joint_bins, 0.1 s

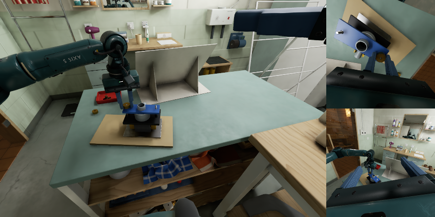R joints 68 31 -7 138 -107 84 13, 361 -93 438, 63 78 -7, 75 -58 32, 110. L joints 97 42 -87 92 -85 97 -103, 497 204 133, 0 0 -100, -45 89 0, 26. Torso joints 357. Base. Camera 115 12 437, 77 11 -62, 14 -99 0

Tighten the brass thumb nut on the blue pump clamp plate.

128 128 128 128 128 128 128 255 127 127 130 127 128 130 87 0 128 128 128 128
